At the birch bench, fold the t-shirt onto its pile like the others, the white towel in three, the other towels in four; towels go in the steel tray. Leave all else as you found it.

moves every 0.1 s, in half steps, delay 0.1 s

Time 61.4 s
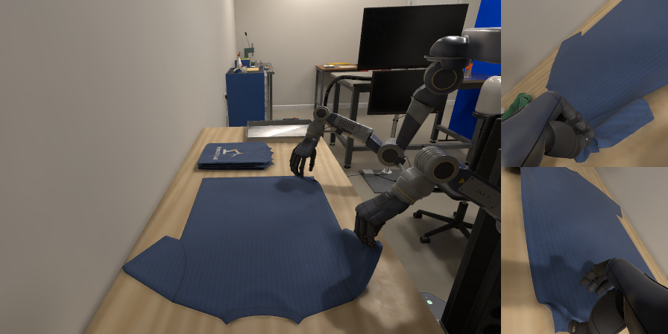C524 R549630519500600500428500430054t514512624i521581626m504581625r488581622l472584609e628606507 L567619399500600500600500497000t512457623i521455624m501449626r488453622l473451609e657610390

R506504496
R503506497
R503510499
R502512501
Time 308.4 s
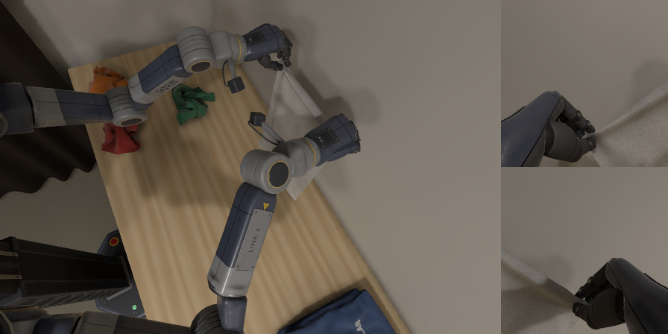C566 R559614321555577533566436539001t518536625i522553626m503551627r488547622l472549609e496624223 L531614374558577527430564468002t515465625i522448626m503449627r487454622l473451610e426646356

hold
hold
hold
hold
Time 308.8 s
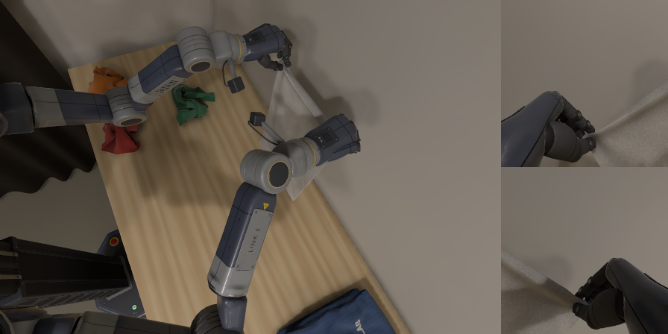C566 R559614321555577533566436539001t518536625i522553626m503551627r488547622l472549609e496624223 L531614374558577527430564468002t515465625i522448626m503449627r487454622l473451610e426646356

hold
R493514498 L493516498e491508505
R490530498498500501500 L490532498
R482536494 L483536495498500501500
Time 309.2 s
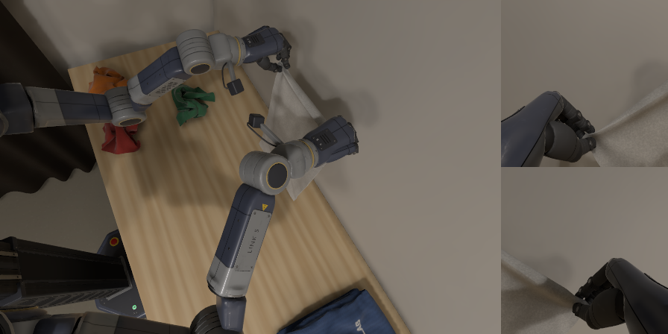C566 R558617321555577533566436539001t518536625i522553626m503551627r488547622l472549609e495626223 L530617374558577527430564468002t515465625i522448626m503449627r487454622l473451610e424648356

R476534489498500501500e493518485 L474532490498500504500
R465530482497500503500 L463532483498500504500
R454528478497500505500 L455528479498500504500
R450526476 L448528477498500504500
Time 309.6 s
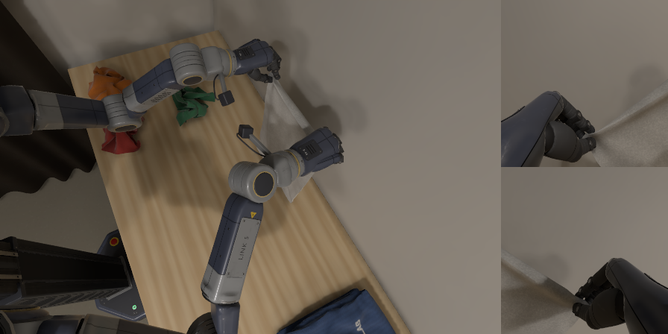C566 R551625317553579531568438540001t518536625i522553626m503551627r488547622l472549609e493631218 L523625371556579526429562467002t515465625i522448626m503449627r487454622l473451610e419655354

R449526474498500504500 L447526476498500504500
R449528474497500505500 L447528476498500507500
R447530476495500507500e488518476 L447530476498500507500
R447530476495500507500e488516476 L447530476498500507500
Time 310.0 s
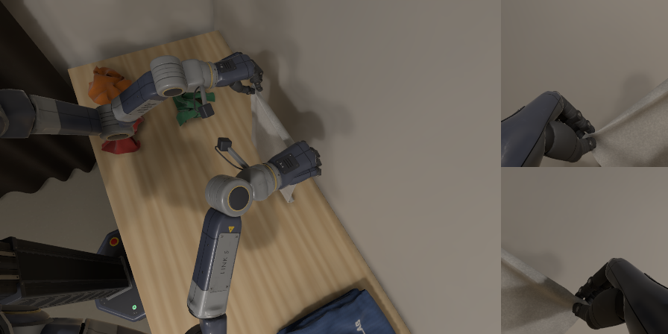C566 R540631312550581530569441542001t518536625i522553626m503551627r488547622l472549609e490637213 L512631365553581525426559466002t515466625i522448626m503449627r487454622l473451610e412662351

R448530473496500508500e485522478 L447530476498500507500
R446532474495500507500e482524481 L447532476496500508500
R447532476495500507500e482524481 L447532476496500508500
R447532476496500508500e482522481 L446532477498500507500
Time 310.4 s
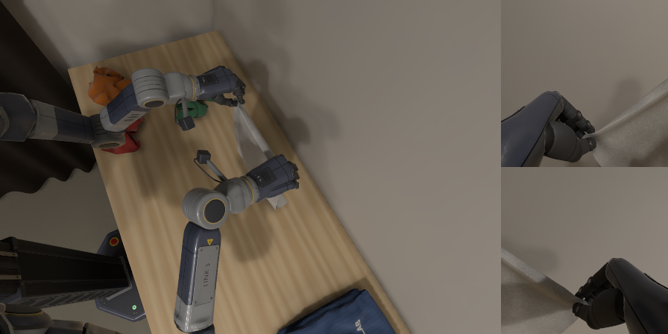C566 R528638306546584527572446544001t518536625i522553626m503551627r488547622l472549609e486642208 L501638359549584523423554465002t515466625i522448626m503449627r487454622l473451610e404668347

R446532474496500508500 L446532474496500508500
R448532473495500507500 L446532474496500508500
R449532474495500507500 L447532476498500507500
R447532476495500507500e479520483 L447532476498500507500
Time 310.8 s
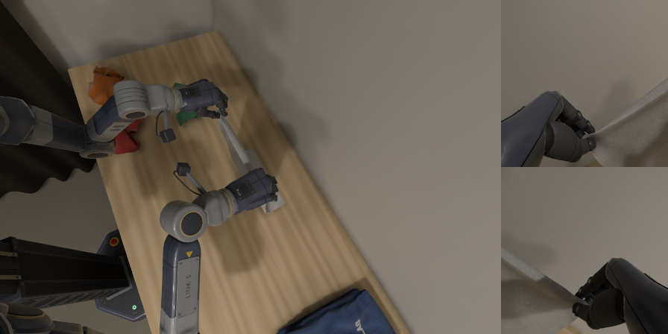C566 R517646301542587525575451545001t518536625i522553626m503551627r488547622l472549609e481648204 L489646354545587521421549464002t515466625i522448626m503449626r487454622l473451610e395674341

R447534476495500507500e478520482 L448534477496500508500
R450538476496500508500e475522482 L451538478495500509500
R454542478495500509500 L453542479495500509500
R457544478493500511500 L453542479496500511500
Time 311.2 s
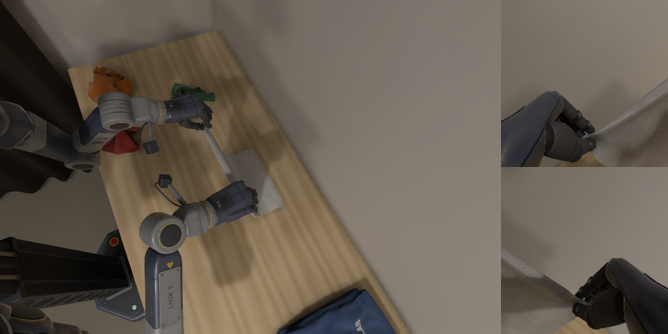C566 R506654295537590522577457546001t518536625i522553626m503551627r488547622l472549609e475653200 L478654348539590518418543462002t515466626i522448626m503450626r487454622l473451610e385678333

R457542478493500511500 L455544479496500511500
R454542478495500509500 L455544479496500511500
R454544478495500509500e469516481 L455544479496500511500
R455544479493500511500e474510480 L455544479496500511500
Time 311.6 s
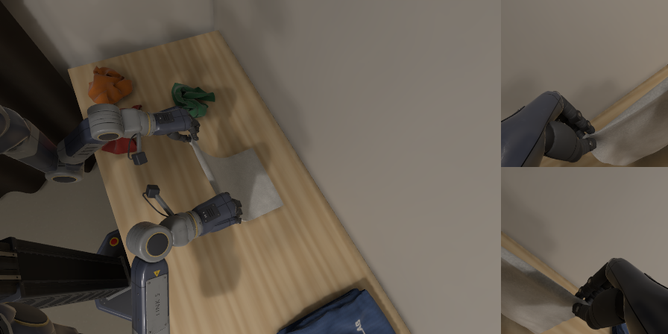C566 R497664290530594518580465548001t518536625i522553626m503551627r488547622l472549609e468658196 L469664344532594515415535461002t515466626i522449626m503450626r487454622l473451610e374680322

R457544478492500509500e474508480 L455544479495500509500
R458546480495500509500e472508478 L457544481495500509500
R458546480495500509500 L458544483496500511500
R462544482495500509500 L461544483496500511500
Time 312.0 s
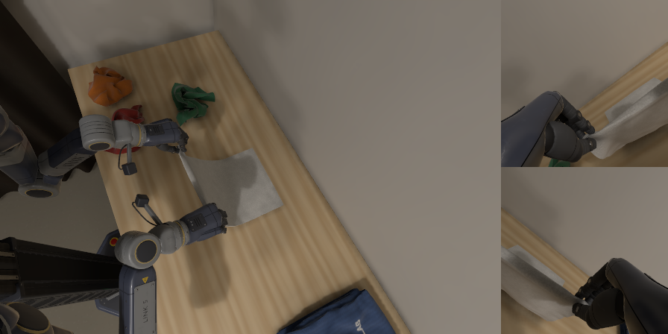C566 R487675286524596514582472549001t518536625i522553626m503551627r488547622l472549609e462660191 L459674339525596511413527460002t515467626i522449626m503450626r487454622l473451610e362679311

R466542483495500509500 L465544485498500510500
R468542485493500511500 L466544486498500510500
R468544485493500511500 L468544485495500509500t501482495
R469544484493500508500 L469544487495500509500
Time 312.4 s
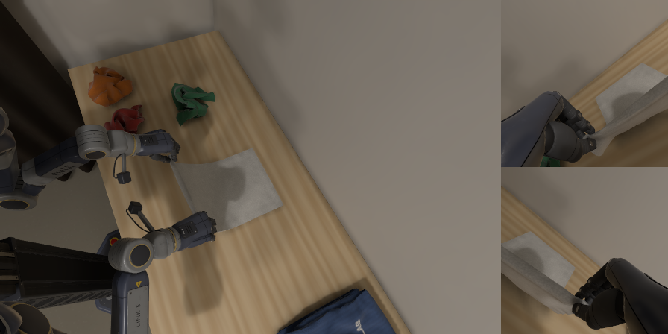C566 R480684282516598510584481550001t518536625i522553626m503550627r488547622l472549609e458659188 L452684335518598508411520459002t515467626i522449626m503450626r487454622l473451610e353675302

R469544484493500508500 L469544487495500509500e468478464
R470544485495500509500 L469544487496500511500m501505498
R473540486495500509500 L470540488498500510500
R481524489 L481524492
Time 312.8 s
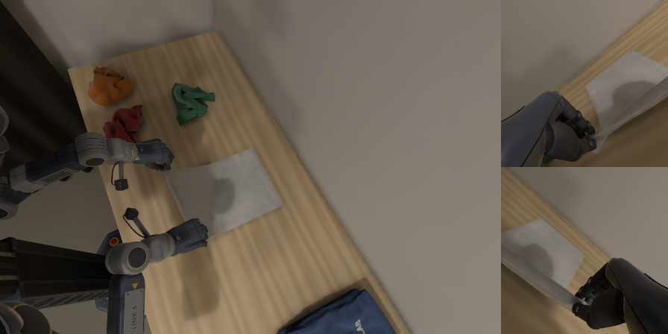C566 R474694279510599506585488551001t518536625i522553626m503550627r488547622l472549609e457658185 L446694332510599505410512458002t515467626i522449626m504451626r487454622l473451610e347670295

hold
hold
hold
hold
hold
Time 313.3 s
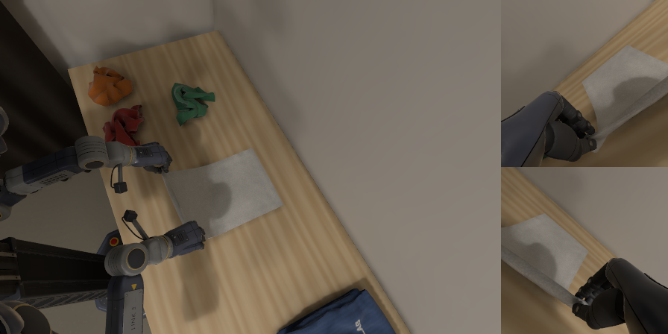C566 R473695278510599506585489551001t518536625i522553626m503550627r488547622l472549609e457658184 L445695332510599505410511458002t516467626i522449626m504451626r487454622l473451610e346670294

hold
R503514503498500501500 L501514504498500501500
R508530507 L505528506497500503500
R513532507498500504500 L509532508497500503500
R517526509498500504500 L516526510498500504500
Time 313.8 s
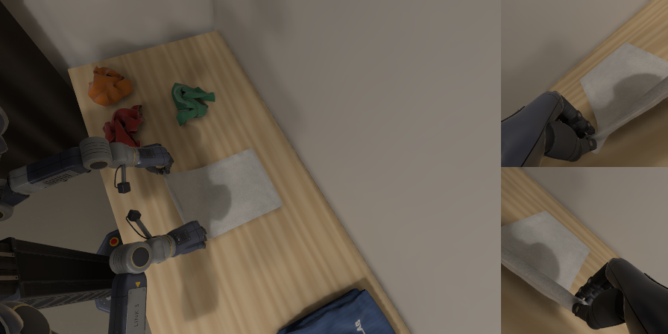C566 R474700279508600504585491551001t518536625i522553626m503550627r488547622l472549609e457658185 L446700332508600503410509458002t515467626i522449626m504451626r487454622l473451610e347670295

R523518512498500504500 L523518512498500504500
R530514515498500504500 L528512516498500504500
R532510518498500504500 L529510517498500504500
R534508517498500504500 L532510518498500504500
